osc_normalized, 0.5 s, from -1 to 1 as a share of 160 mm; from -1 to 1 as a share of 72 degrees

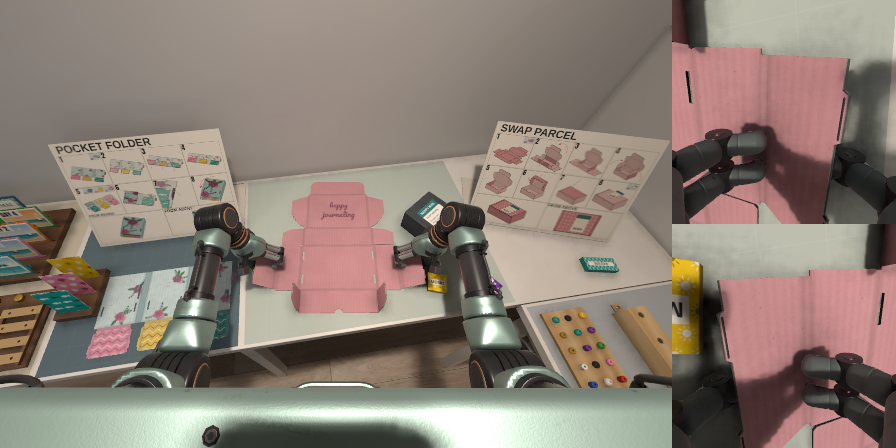R 480 -205 810, 0 31 -95, -1 95 31, 25, tips 0 -22 128, 12 20 130, -12 20 130. L 476 189 810, 0 -31 -95, 0 95 -31, 25, tips 0 22 128, 12 -20 130, -12 -20 130. Base. Head 0 56. Camera 125 0 1545, 56 0 -83, 0 -100 0

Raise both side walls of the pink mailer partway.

[0.001, 0.084, -0.015, 0.000, 0.000, 0.000, 0.77, 0.000, -0.008, 0.000, 0.000, -0.040, 0.001, 0.000, -0.040, 0.001, 0.000, -0.082, -0.013, 0.000, 0.000, 0.000, 0.79, 0.000, 0.003, 0.003, 0.000, 0.040, -0.001, 0.000, 0.041, 0.000, 0.000, 0.000, 0.000, 0.000, 0.000]
